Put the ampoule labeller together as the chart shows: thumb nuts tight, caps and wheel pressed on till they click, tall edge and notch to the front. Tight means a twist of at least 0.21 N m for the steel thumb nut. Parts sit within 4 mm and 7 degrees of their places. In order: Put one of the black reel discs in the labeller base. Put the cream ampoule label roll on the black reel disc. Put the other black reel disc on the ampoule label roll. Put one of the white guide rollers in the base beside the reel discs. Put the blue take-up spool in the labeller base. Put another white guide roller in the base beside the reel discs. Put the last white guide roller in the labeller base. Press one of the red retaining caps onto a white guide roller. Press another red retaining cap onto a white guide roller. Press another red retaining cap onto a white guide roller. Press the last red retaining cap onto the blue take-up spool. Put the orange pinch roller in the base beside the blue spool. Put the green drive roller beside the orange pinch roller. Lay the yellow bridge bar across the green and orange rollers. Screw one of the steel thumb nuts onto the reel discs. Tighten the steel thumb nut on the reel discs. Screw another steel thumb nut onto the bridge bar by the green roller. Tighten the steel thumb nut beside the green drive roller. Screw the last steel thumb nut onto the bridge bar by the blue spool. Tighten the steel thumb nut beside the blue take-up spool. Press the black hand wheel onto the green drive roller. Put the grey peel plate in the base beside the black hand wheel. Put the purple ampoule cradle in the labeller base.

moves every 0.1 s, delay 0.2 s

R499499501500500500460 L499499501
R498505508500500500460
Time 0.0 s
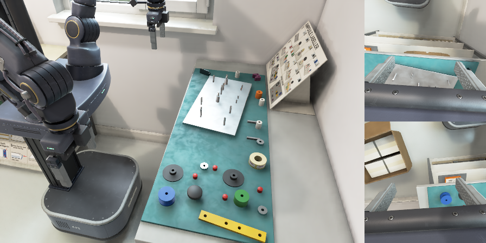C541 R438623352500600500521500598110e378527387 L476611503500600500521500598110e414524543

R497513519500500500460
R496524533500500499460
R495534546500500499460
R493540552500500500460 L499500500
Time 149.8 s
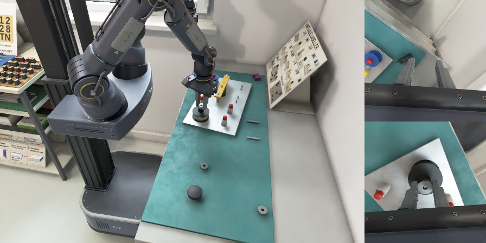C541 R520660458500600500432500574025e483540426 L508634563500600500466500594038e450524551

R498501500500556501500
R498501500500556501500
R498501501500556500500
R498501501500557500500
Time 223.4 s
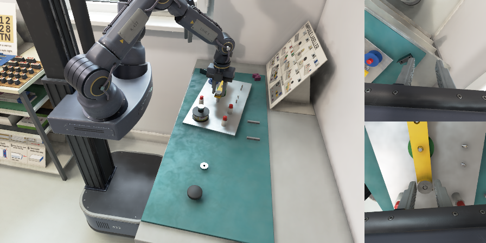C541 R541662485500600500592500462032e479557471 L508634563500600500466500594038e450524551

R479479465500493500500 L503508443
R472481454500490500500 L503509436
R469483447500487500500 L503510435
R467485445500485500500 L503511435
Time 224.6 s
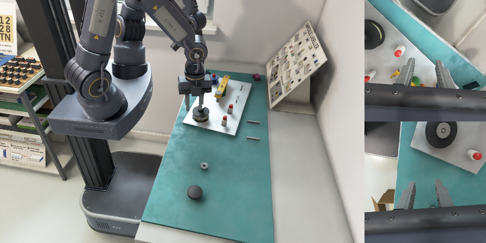C541 R509644432500600500599500514035e459525431 L513646492500600501466499594038e475525519

R467490444499481500500 L505511436
R467490444499482501500 L505511436
R467491444499482501500 L505512436
R468491444499482500500 L505512436
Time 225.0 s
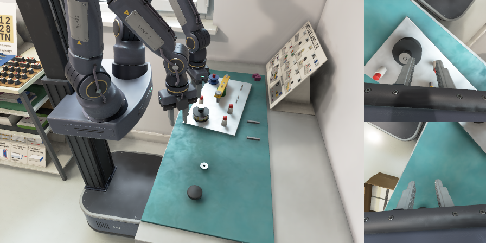C541 R495640409501600501591499542035e444522411 L515652465500600501466499594038e480532498

R468492445499483500500 L504512437
R468492445498485501500 L505512439
R468492445498486501500 L505513438
R470493448499488500500 L505513438
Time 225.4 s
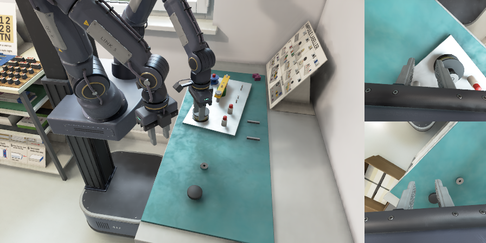C541 R482637385501600501576498565035e426523397 L517657437500600501466499594038e482543480

R472495454499491500500 L504514438
R480497466499494501500 L504514443
R487498477499497501500 L504514450
R494499489 L504511465
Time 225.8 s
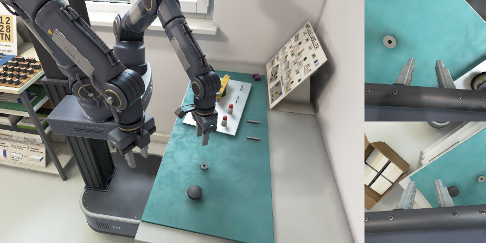C541 R469634364501600501564498577035e417525394 L519663410500600501466499594038e483559463

R497499497 L502509478
R498498501499500500500 L501505490
R499498501 L500501498
hold
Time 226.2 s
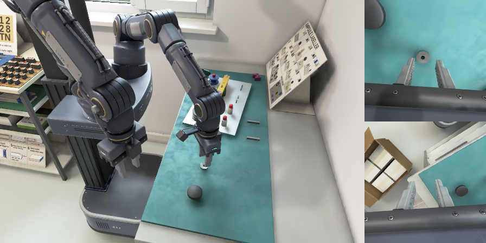C541 R466634357500600501561499579035e419524394 L520668393500600501466499594038e484576454

hold
hold
hold
R499499502
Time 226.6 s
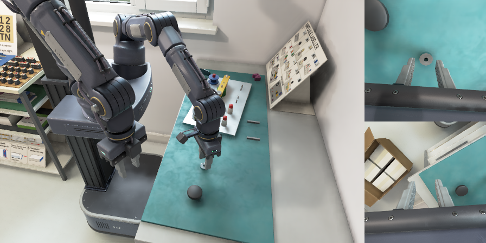C541 R466634357500600500561500579035e418525394 L520669392500600500466500594038e484577454

R499499504 L500499502
hold
hold
hold
L500507502
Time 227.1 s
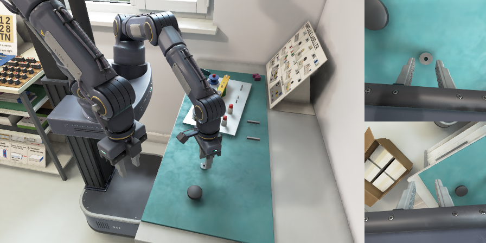C541 R466634358500600500561500579035e418525394 L520669393500600500466500594038e484577454

L500515502
L500517502
L500512501
L499506501
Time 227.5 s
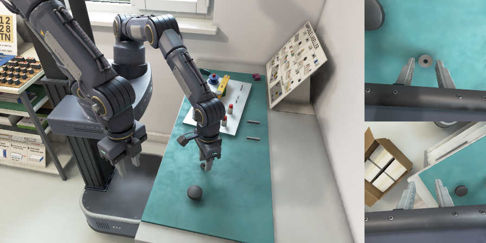C541 R466634358500600500561500579035e418525394 L520673393500600500466500594038e484579453

L499501501
hold
L499499501500500500462
hold
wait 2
